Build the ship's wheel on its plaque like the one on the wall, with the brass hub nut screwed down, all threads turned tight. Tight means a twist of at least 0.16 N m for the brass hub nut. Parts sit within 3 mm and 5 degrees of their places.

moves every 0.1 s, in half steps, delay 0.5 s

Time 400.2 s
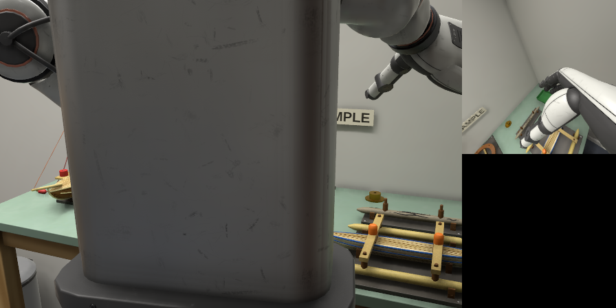C516 R579533441503563578600502495136t521485675i530648677m506649678r482650673l460647646e442506398

hold
B499503499
B496511497
B492522494
R497498500 B488532490
B486541487
B483549485
B481555484
B479560482
B479561482
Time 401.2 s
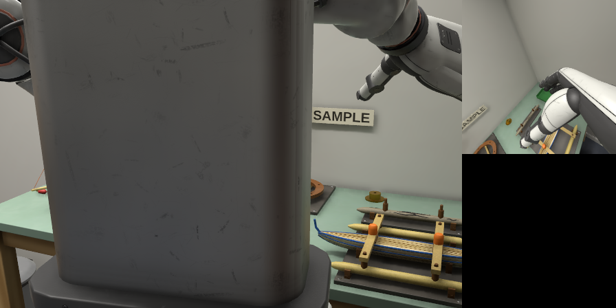C516 R574533439503563578600502494136t521485675i530648677m506649678r482650673l460647646e437506398

B479561482
B479560482
B480558482
B482553484
B484545486
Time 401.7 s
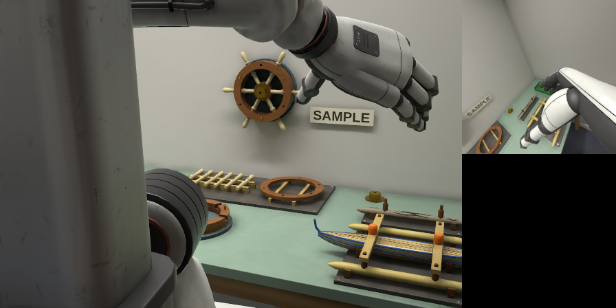C516 R546533432509563578599502488136t521484675i530648677m506649678r482650673l460647646e410506399

B487536489
B491526492
B494516495
hold
hold
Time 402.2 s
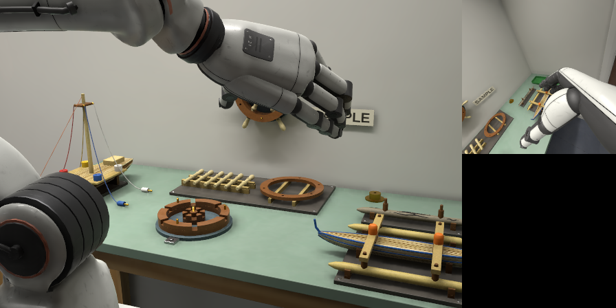C516 R515533426514563577598501481136t521484675i530648677m506649678r482650673l460647646e373506404

hold
hold
hold
hold
hold
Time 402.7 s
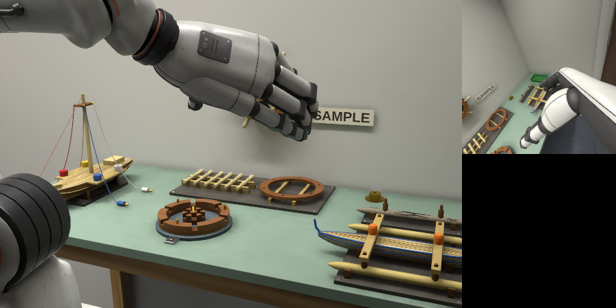C516 R508533425516563576598502479136t521484675i530648677m506649678r482650673l460647646e365506405

Ri499500500m500497500
Ri497500500m500473498r500485502l500497502
Ri494500500m501438479r501441491l502469509
Ri493500499m502424446r502416458l509424494
Rm503445439r503430425l510414454
Rm502477457r502469435l506446436
Rm501495484l501486452
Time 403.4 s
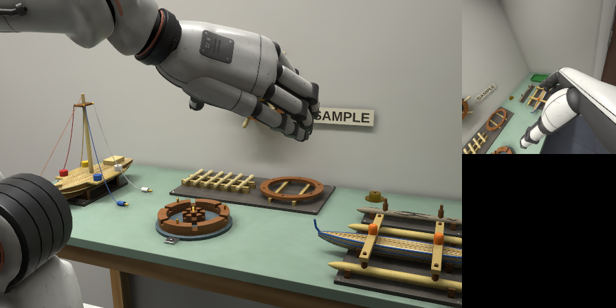C516 R508533425515563576598502479136t521485675i529648677m506641678r482646673l460646646e365506405

Rm500499491r501500492l500501478
Ri500501500m500500494r501500497l501502491
R514498495501500504500t500506501i500496500m500500495l501501495
R532496487503502508500t500511501i500490500
R552496477504502512500t500513501i500488500
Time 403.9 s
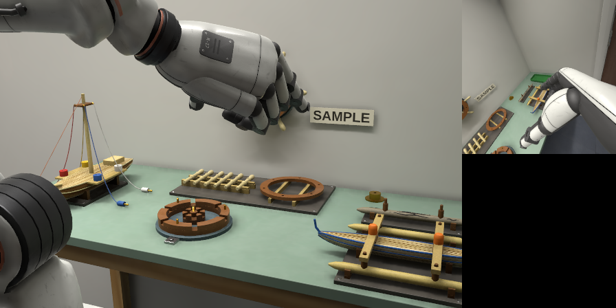C516 R508533425515563576598502479097t521484675i522643678m509562613r485557599l469553599e365506405

R566494472503502515500t500513500i500489499
R579492473504504516500t499512500i499488500
R587492477506504518500t499512500i499488500
R588492486503506518500t500513500i500487500
R589490497500506517500t500512500i500488500
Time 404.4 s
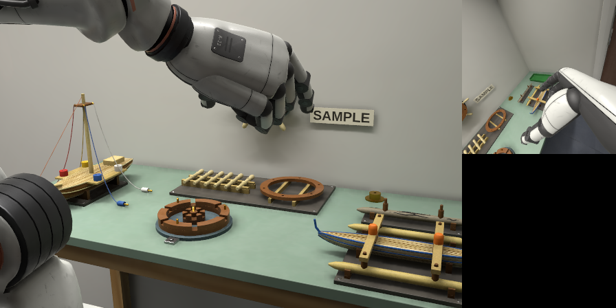C516 R512532423513562577597506478084t522493676i522635678m509562606r486557594l470556585e369502404

R586490517497508512500t500511500i500488500
R580492539493510510500t500510500i500488500
R566490561491512504500t500510500i500488500
R549488575488512497500t500510500i500488500
R528490583487512492500t500510500i500488500
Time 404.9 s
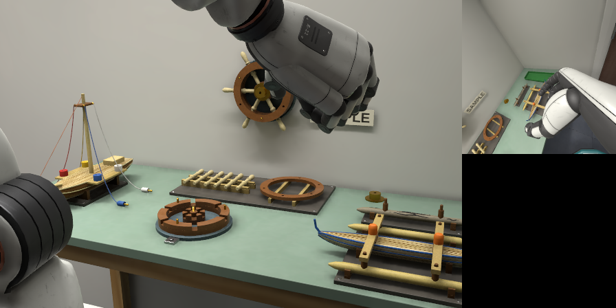C516 R534530417504561579594523477055t521513677i521615678m509562605r486557594l470556585e395483397

R514492588488510487500t501510500i500495500
R502492592490506483500t500511500i500495500
R492492595490502480500t500506500i499499500
R481492597491498477500t500502499i500492499m500500499r500500499l500500499
R473494593494494477500t500501500i500497500m500500501r499500500l501500500
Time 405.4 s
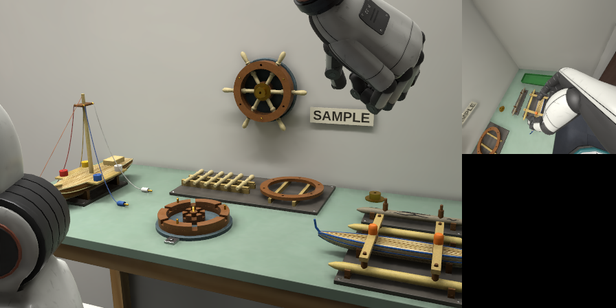C516 R552529431506568573591527467030t521529677i522597678m509562605r486557594l470556585e412477388

R466496593494490477500t500501500i500498500m500500501
R463496588494488477500t501509499i502494498m499500498r500500498l501500498
R458498585495488479500t500502500i500501500m499500500r501500500l500500501
R452498584496488481500t500501500i500499500r500501500l500500501
R447500580494486482500t500504499i500495499m500500498r500501498l500500499
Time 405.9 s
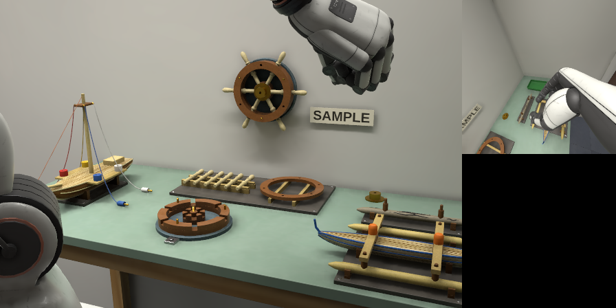C516 R551528458520573565593506464014t521539676i522588678m509562605r486557594l470556584e413477380

R443500575493484480500t500500501i500502500m500500501r499500500l501500500
R440502570493484480500m500500501
R436504566490484480500l500500501
R432514563485484476500t500499500m499500500r500500501
R428520561481484474500
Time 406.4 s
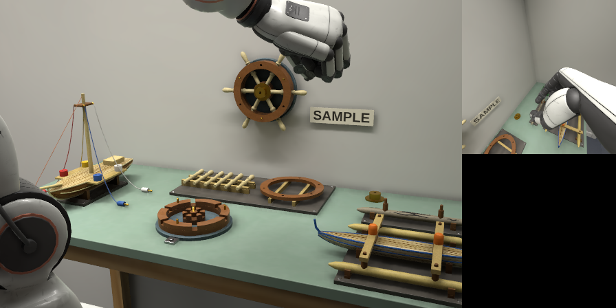C516 R540527481527573562596486475008t522544676i523586677m508562605r486558593l470556584e416477374

R429530556477486472500
R428540554475486469500
R433550551474488467500m499500500
R436556548472488464500i501501501
R442560542469488468500m499500500
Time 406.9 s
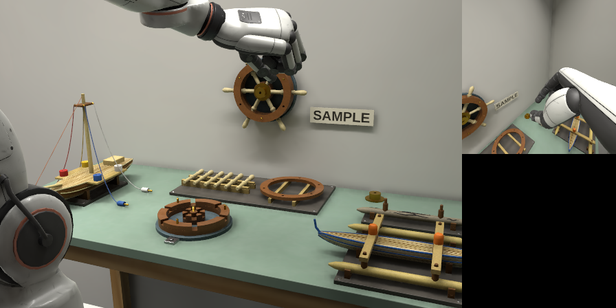C516 R524529497534574558593465490011t522543677i523589678m508562606r486557594l469556585e420477371

R446562539469490471500i501501500
R455558530471490474500i501500500
R466548522476492480500
R479532512482496488500i500501500m499500499
R494512505492498496500
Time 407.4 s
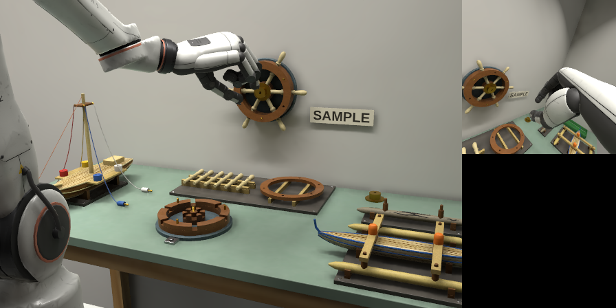C516 R505543511554573542576436514011t522543677i524589678m507562606r486557594l469556585e430475382

hold
hold
Ri500501500
Rm499499500
hold
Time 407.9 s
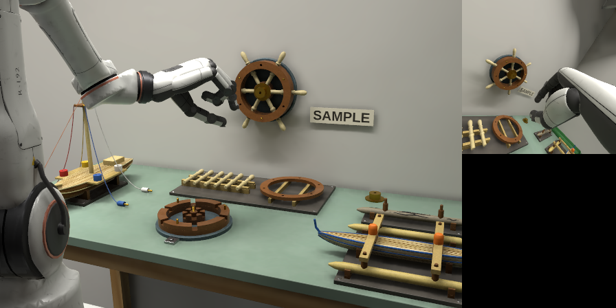C516 R497553516564570531563429531011t522543677i525589678m506562606r486557594l469556585e431475395

R502500496i501501500m499500500
Rm499500500
Rm498500500
R502498499
Ri500501500
Rt507505501i505501500m496496499r500497499l502498499
Ri505501500m497496499
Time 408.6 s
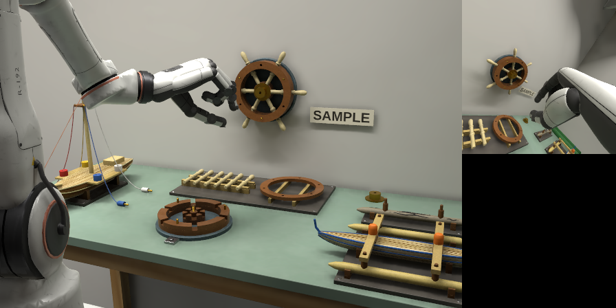C516 R497553516563571531563429531011t522543677i526588678m505562606r486557594l469556585e431475394

Rt506506501m498496499r500497499l502498499
Rt503508499m498496499r500497499l501498499
Rt502506499m499496499r501497499l501498500
Rm499496499r501497499
Ri499500500m500496499r501497499l502499501
Rm500496498r500497500
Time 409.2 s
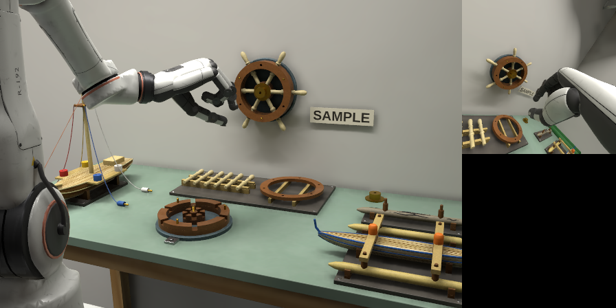C516 R497553516563571531563429531005t528548678i532589678m501559605r486554593l471554584e431475394

Rr500498501l501499501
Ri499500500m501498498r500498502l501499502
Rm502499499
Ri499500500r500499502l502499502
Rm502499499
Rr500499501l502499502
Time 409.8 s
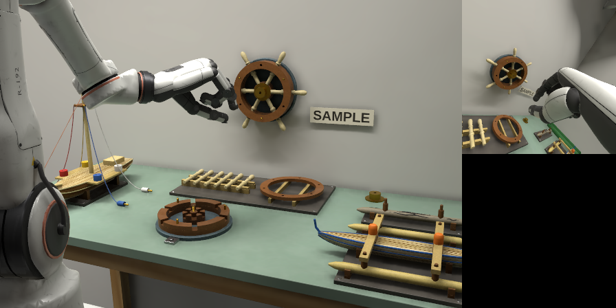C516 R497553516563571531563429531000t530554677i531589678m501553604r486549593l471551584e431475394

R499508498m502499499e500510500
R499522498l502499502e500524500
R502538499m502500500e500536503
R502548499m502500500r500500499e500540507
R502548499e500542507
R502542499m501500500e500540503
R500540497e500542500
R499538498e499542498
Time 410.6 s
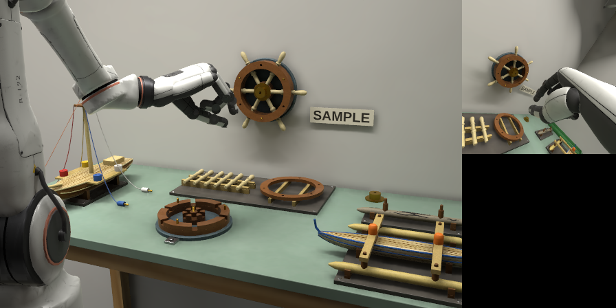C516 R497557516563571531563429531000t530554677i530589678m506551602r487547596l472548588e431477394

R499538498e500542500
R502536499e500540500
R502540499e500540500
R502538499e500540500
R499528498e500540493
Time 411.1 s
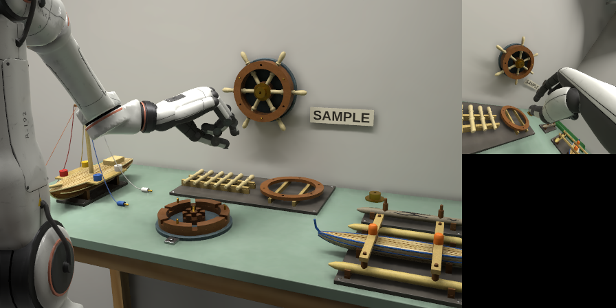C516 R497571516563571531563429531000t530554677i530589678m508551603r487547596l472548588e431491395

R499512498e499526491
hold
R502498499
hold
hold
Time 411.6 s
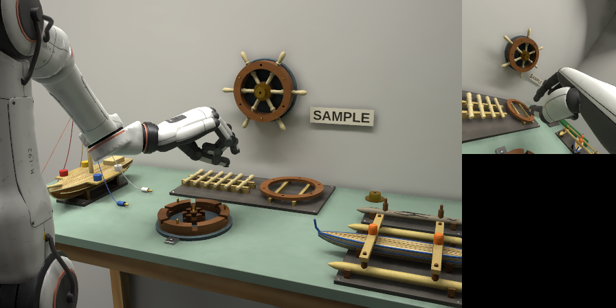C516 R497580516563571531563429531000t530554677i530589678m508551603r487547596l472548588e431499395

R493502510499506506500
R485506523497514512500
R473510544495524521500
R463514558494534529500
R455518567495538533500
R454520570498538536500
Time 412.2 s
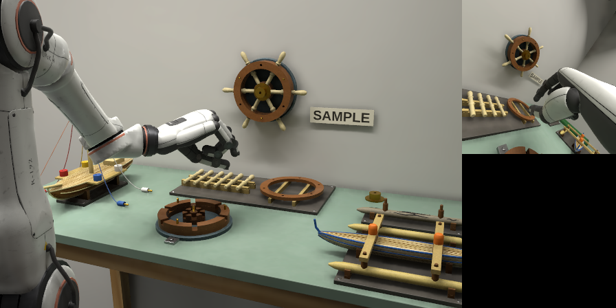C516 R497581516563571531563429531000t530554677i530589678m508551603r487547596l472548588e431503394

R456520569501538536500
R458518565503538535500
R458518565506538535500
R458518562509536533500
R462518557512534531500
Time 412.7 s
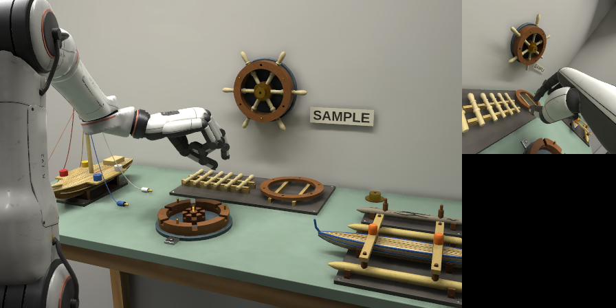C516 R487585529550586512585448512000t530554677i530589678m508551603r487547596l472548588e430508420

R466520552514532529500
R476522542514526522500
R485520528511518515500
R494508512506508508500
R500498503
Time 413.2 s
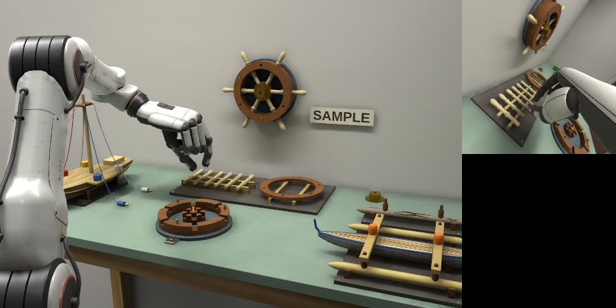C516 R475592545526597502595475481000t530554677i530589678m508551603r487547596l472548588e429521443

hold
R503496498502500499500
hold
hold
hold
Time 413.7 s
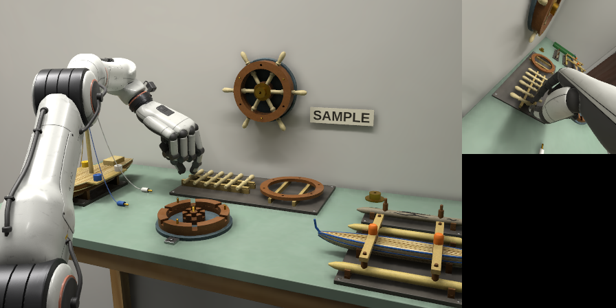C516 R467598555509599507591495459000t530554677i530589678m508551603r487547596l472548588e430533456

hold
R506504501
R510510503
R507514503
R503514500
R502514499
R502514496
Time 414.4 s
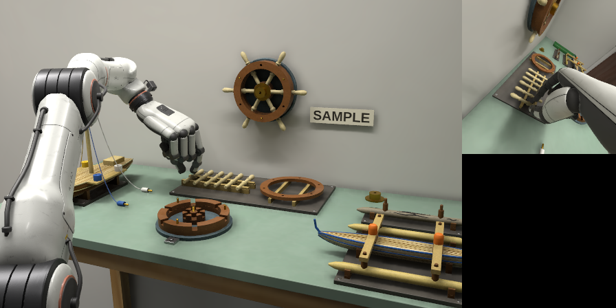C516 R467597555509599508591495459000t530554677i530589678m508551603r487547596l472548588e430533455

R502510496
R500506497
R502502499
R502502499
hold
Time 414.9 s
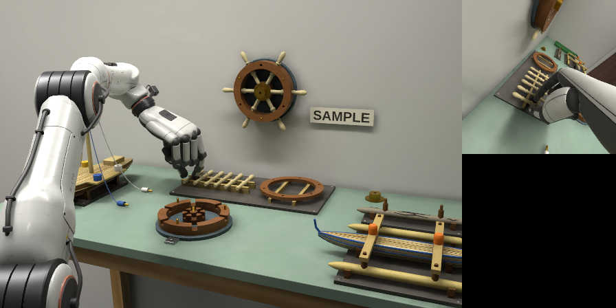C516 R469601556509599507591494459000t530554677i530589678m508551603r487547596l472548588e430534457

hold
R500498497
hold
hold
hold
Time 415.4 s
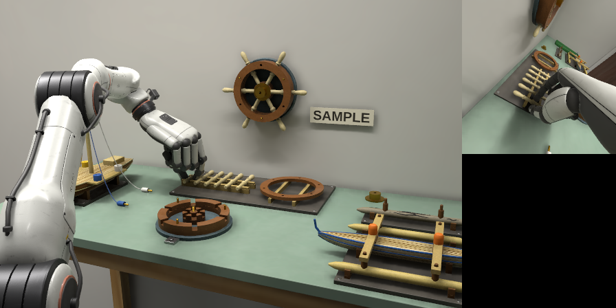C516 R469604556509599508591494459000t530554677i530589678m508551603r487547596l472548588e430534457

hold
R500496497
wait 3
Rt500506498i500494499
hold
Rt500505499i500494499
Ri501494499
Rt501504500
Rt501506499
